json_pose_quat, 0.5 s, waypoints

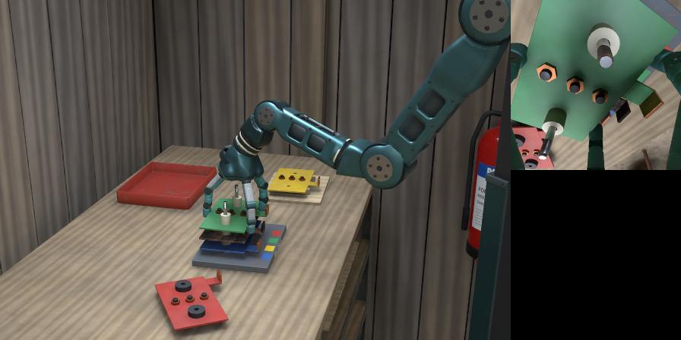R 339 -425 932, 0 0 -100, -75 66 0, 124, tips 0 -79 152, 58 33 154, -57 33 153. Base. Camera 1003 840 1555, -45 -82 -34, -87 49 0
{"arm": {"position": [0.339, -0.425, 0.932], "rotation": [0.001, 0.410, -0.912, 0.000], "gripper": 0.124, "thumb": [0.000, -0.079, 0.152], "index": [0.058, 0.033, 0.154], "middle": [-0.057, 0.033, 0.153]}, "base": [0.000, 0.000, 0.000]}

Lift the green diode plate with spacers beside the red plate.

{"arm": {"position": [0.342, -0.422, 1.017], "rotation": [-0.001, 0.412, -0.911, 0.000], "gripper": 0.109, "thumb": [0.000, -0.066, 0.154], "index": [0.050, 0.029, 0.154], "middle": [-0.049, 0.028, 0.154]}}
